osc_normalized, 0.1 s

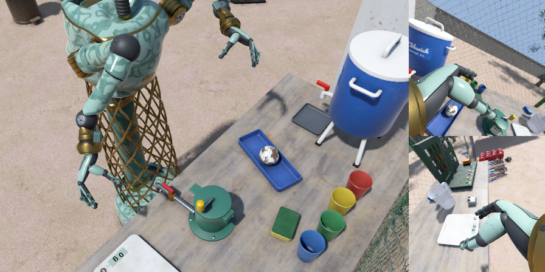R 383 -402 234, 79 8 -61, -19 -91 -37, 68, tips 13 0 105, 17 80 107, 3 79 105. L 418 112 389, 38 -87 -32, -91 -40 1, 81, tips 13 10 103, 18 -89 104, 3 -89 105. Camera 915 -626 1083, -42 49 -76, 76 65 0

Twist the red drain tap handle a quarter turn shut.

[-0.021, 0.028, -0.074, 0.012, 0.125, -0.085, -0.53, 0.000, -0.040, -0.007, -0.006, 0.024, -0.013, 0.000, 0.000, 0.000, -0.001, 0.002, 0.000, 0.000, 0.000, 0.000, -1.00, 0.000, 0.000, 0.000, 0.000, 0.000, 0.000, 0.000, 0.000, 0.000]
